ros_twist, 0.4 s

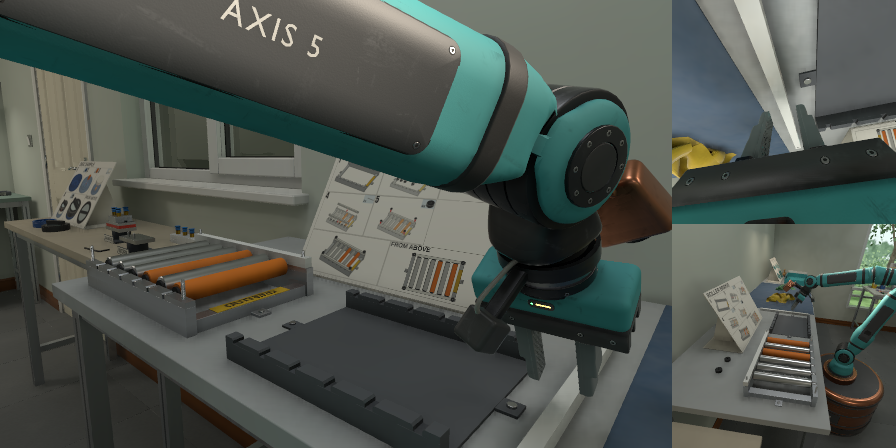R 430 -249 50, 45 -16 -88, 33 95 0, 32. Camera 14 -207 248, 91 39 -16, 39 -92 -1

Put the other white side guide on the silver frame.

twist: {linear: {x: 0.091, y: -0.031, z: -0.042}, angular: {x: 0.00, y: 0.00, z: 0.00}}
gripper: {position: 0.032}
